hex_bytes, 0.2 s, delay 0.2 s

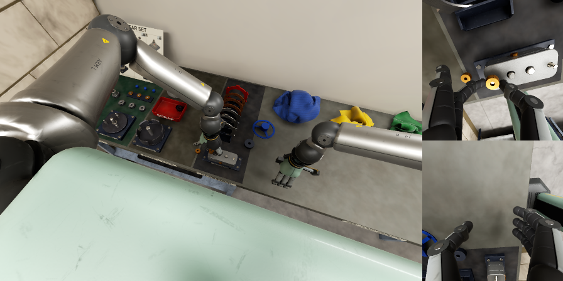R 304 703 210, 0 100 0, -32 0 -95, 73, tips 0 -46 145, 23 45 147, 0 45 147, -23 45 147. L 0 703 317, 1 100 0, 78 -1 -63, 21, tips 0 20 144, 23 -84 143, 0 -19 146, -23 -84 143. Base. Head 19 62. Camera 1637, 0 88 47, 100 0 0

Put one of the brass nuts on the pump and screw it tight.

8008008008008008006988008008008008008008008008008008008008047FD8007F77F9A1EF4F800800800800800800800800800800800800800800800800800
